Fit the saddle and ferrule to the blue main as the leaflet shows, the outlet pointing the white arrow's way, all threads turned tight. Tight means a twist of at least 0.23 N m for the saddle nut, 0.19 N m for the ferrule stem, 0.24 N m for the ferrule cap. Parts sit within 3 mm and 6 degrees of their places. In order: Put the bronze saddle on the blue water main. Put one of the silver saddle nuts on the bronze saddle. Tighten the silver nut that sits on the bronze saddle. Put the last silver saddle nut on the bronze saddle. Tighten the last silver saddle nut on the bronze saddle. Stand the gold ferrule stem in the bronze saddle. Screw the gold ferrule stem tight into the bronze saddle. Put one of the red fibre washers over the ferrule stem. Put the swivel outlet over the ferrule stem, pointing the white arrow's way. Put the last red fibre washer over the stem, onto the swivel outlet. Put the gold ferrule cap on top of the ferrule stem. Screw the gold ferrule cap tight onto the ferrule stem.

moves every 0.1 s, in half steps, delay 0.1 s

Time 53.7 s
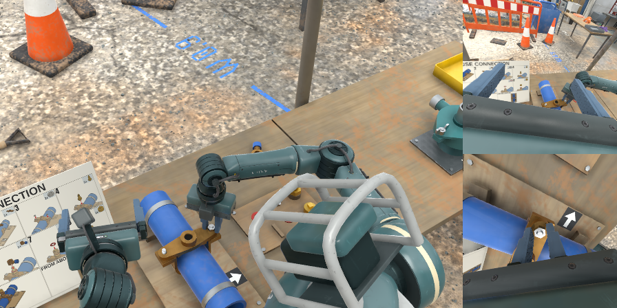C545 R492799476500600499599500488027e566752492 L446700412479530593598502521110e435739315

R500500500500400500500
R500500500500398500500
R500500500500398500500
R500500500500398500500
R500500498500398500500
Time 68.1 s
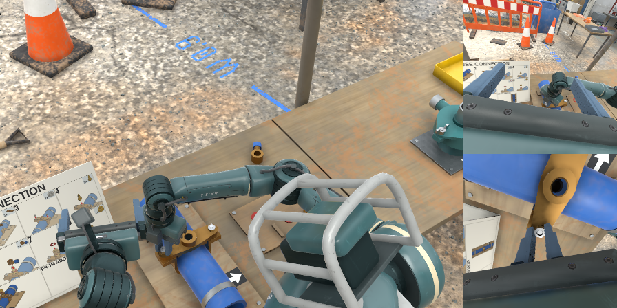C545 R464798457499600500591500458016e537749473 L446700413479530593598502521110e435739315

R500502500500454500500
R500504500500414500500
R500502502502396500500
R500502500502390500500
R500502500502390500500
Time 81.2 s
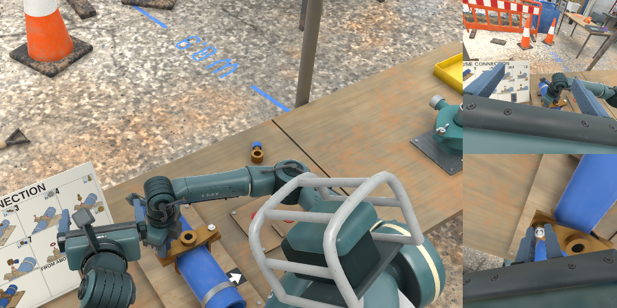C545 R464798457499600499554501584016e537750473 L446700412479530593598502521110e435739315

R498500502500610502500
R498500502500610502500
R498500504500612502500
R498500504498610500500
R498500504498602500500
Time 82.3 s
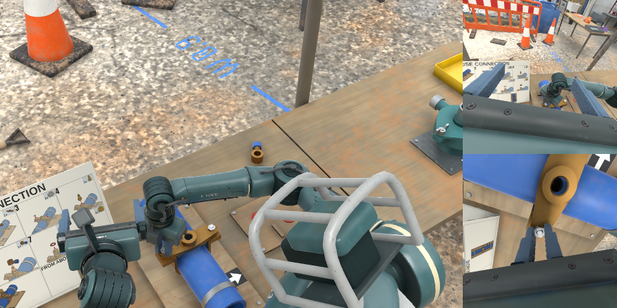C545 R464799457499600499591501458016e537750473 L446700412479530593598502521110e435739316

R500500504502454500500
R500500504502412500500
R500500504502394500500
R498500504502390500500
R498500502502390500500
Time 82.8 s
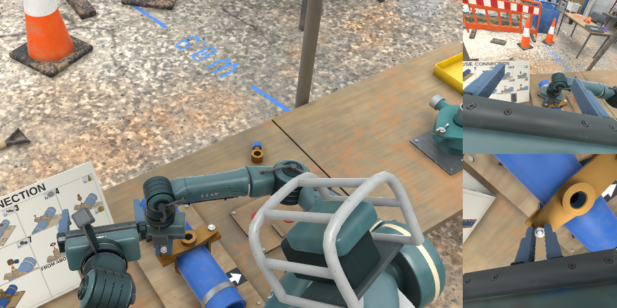C545 R464799457499600499598501521023e537750473 L446700412479530593598502521110e435739316

R500500498502392500500
R500500500502390502500
R500500502502392500500
R500500500502392500500
R500500498500392500500
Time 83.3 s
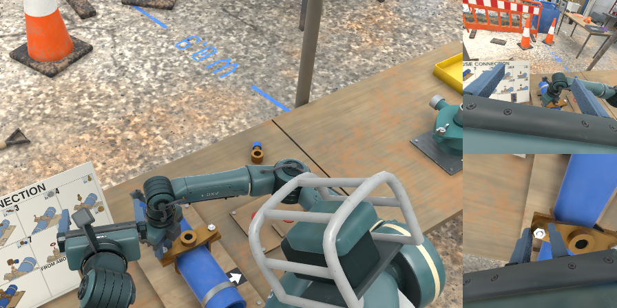C545 R463799457499600500532501595027e538749473 L446700413479530593598502521110e435739316

R500500500500392500500e500510500
R500500502502392500500
R500500500502390500500
R500498498502390500500
R500500500500392500500
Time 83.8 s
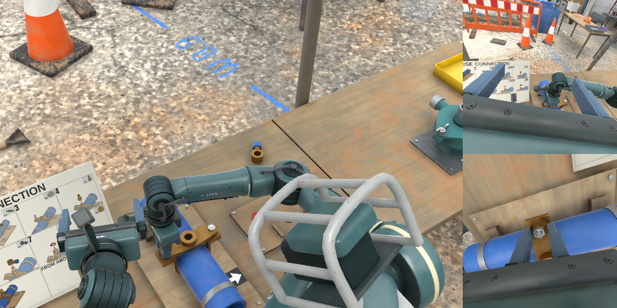C545 R463798457499600499434500575027e538750473 L446700412479530593598502521110e435739315

R500502500500392498500
R500502500502392500500
R500500500502392500500
R502500502502390500500
R500500500500396500500
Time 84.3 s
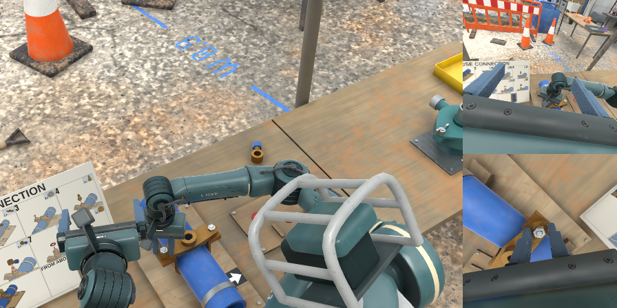C545 R463799457499600499402499482027e537749473 L446700412479530593598502521110e435739315

R500500500500432500500
R500500498500476500485
R500500500500536500500
R500500500500586500500
R500500500498606500500
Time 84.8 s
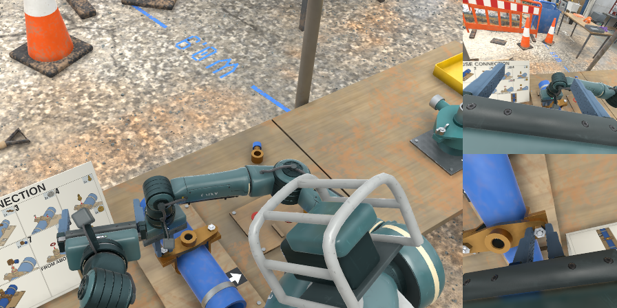C545 R464799457499600499407499464019e537749473 L446700412479530593598502521110e435739315

R500500500498608500500
R500500500498610500500
R498500500500612500490
R498500500498610500500
R498500500498610502500
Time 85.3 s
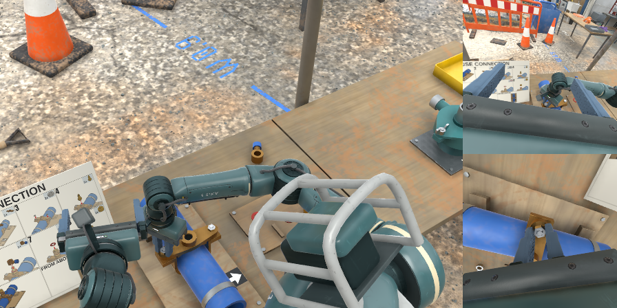C545 R464799457499600499422500563018e538749473 L446700412479530593598502521110e435739315

R498500500498610500500
R498500500498610500500e500508500
R498500500498610502500
R498500502498610502500
R498500502498610500500
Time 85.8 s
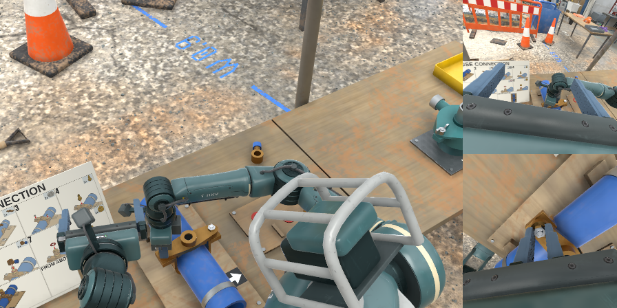C545 R464799457499600499515501599018e538750473 L446700412479530593598502521110e435739315

R498500502498610500500
R498500502498610502500
R498500502498610502500
R498500502498612502500
R498500502498612502500
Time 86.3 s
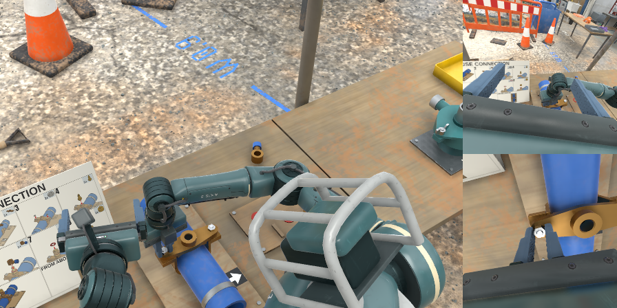C545 R464799457499600500593501537018e537750473 L446700412479530593598502521110e435739315

R498500502498610502500
R498500502498602502500
R498500502500564502500
R500500502500522502500
hold
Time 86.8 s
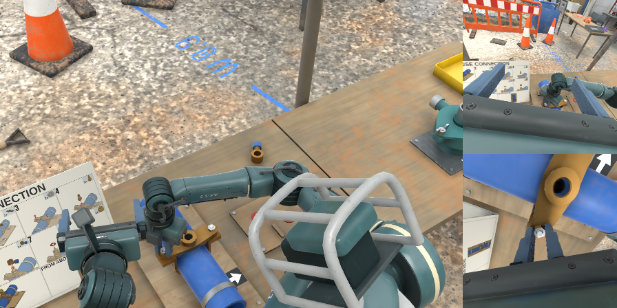C545 R464799457500600499591500458018e537750473 L446700412479530593598502521110e435739315

hold
R500500502502454502510
R500500502502408502509
R498500502502392500500
R498500500500392500500
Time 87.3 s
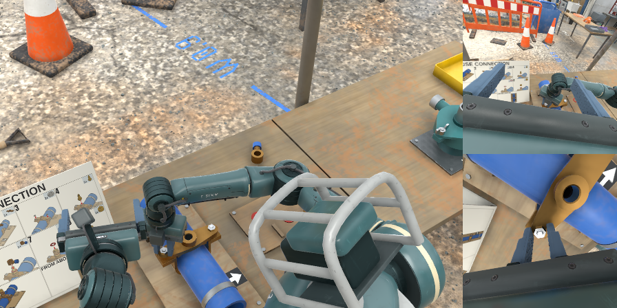C545 R464799457499600500600501501028e537750473 L446700413479530593598502521110e435739315

R500500498500392500500
R500500500502390500500
R500500500502392500500
R500500500500392500500
R500500500500390500500
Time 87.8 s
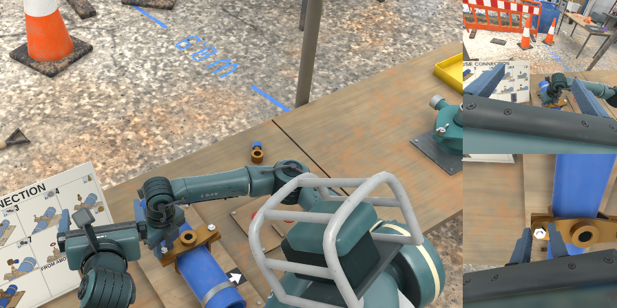C545 R463799457499600499551501586027e538749473 L446700412479530593598502521110e435739315

R500500500502392500500
R500500500502392500500
R500500500500390500500
R500500500500390500500e500508500
R500500500500390500500
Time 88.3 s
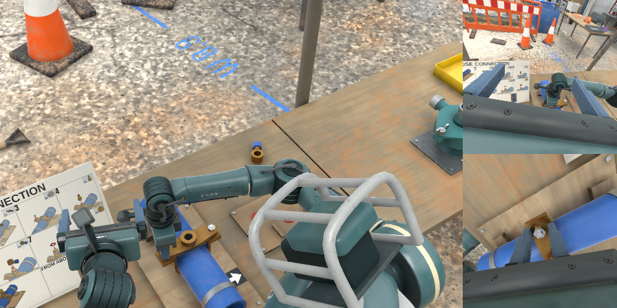C545 R463799457499600499451500587027e538750473 L446700412479530593598502521110e435739315

R500500500502392500500
R500498500502392500500
R500500500502392500500
R500500500500392500500
R500500500500392500500
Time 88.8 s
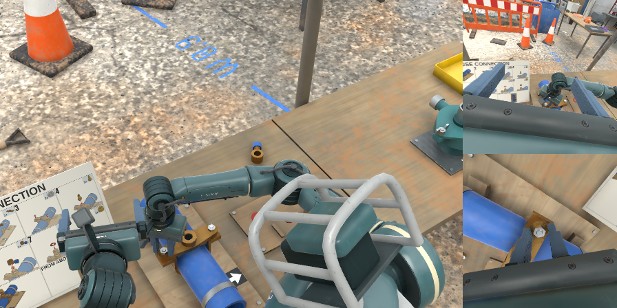C545 R463799457499600499400499503027e538750473 L446700412479530593598502521110e435739315

R500500500502398500500
R500500500502432500500
R500500500500476500485
R500500500500536500500
R500500500498586500500
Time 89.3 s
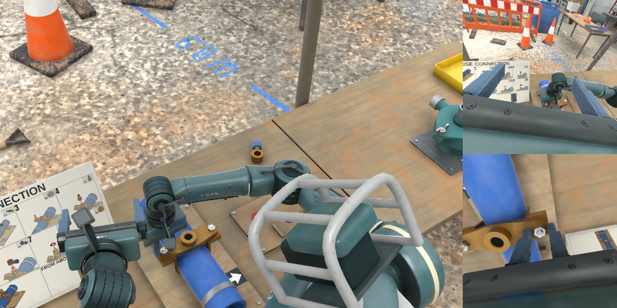C545 R464799457499600499414499449020e537749473 L446700412479530593598502521110e435739315

R500500500498606500500
R500500500498610500500
R500500500498610500500
R498500500498610500494
R498500500498612500500
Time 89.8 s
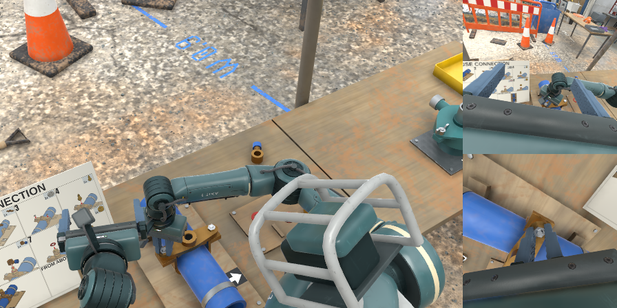C545 R464799457499600499411500545017e538749473 L446700412479530593598502521110e435739315

R498500500500610500500
R498500500500608500500e502508500
R498500500500610502500
R498500500498612502500
R496500500498612502500
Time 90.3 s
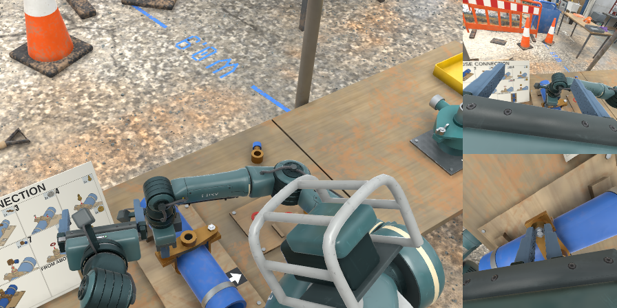C545 R464799457499600499494501600016e538750473 L446700413479530593598502521110e435739315

R496500502498610502500
R496500502500610500500
R498500502500610500500
R498500502500610502500
R498500502500610502500
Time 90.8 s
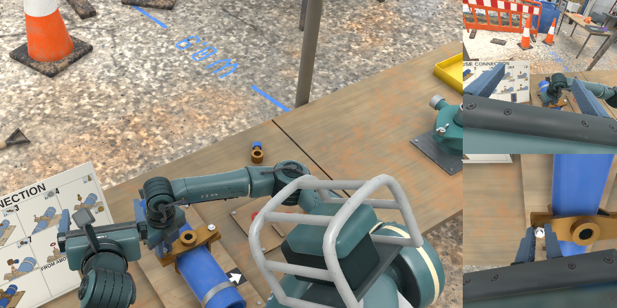C545 R464799457499600499583501555016e537750473 L446700412479530593598502521110e435739315

R498500504500610502500
R498500504498612502500
R498500504498604502500
R498500504500564502500
hold
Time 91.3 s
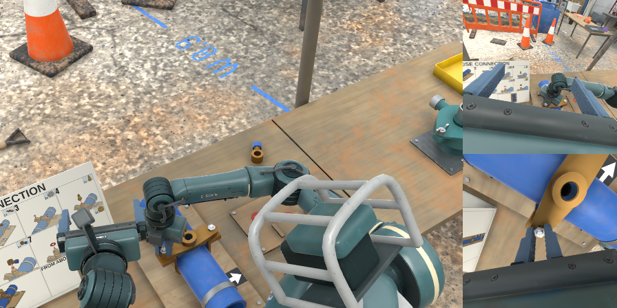C545 R464799457499600499592501462016e537750473 L446700412479530593598502521110e435739315

R500500504500504500500
hold
R500500500
hold
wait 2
R500500502502456500511
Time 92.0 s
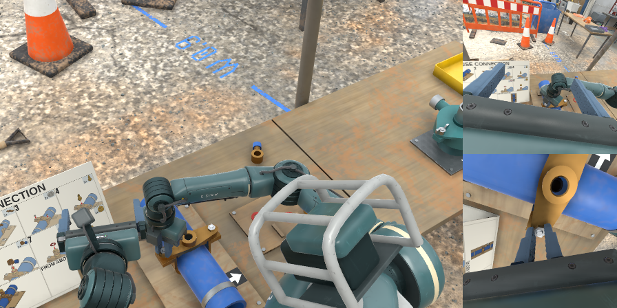C545 R464799457499600499591500458016e537750473 L446700413479530593598502521110e435739315

R500500504502414500500
R500500502502398500500
R500500500500398500500
R500500500500398500500
R500500500502400500500
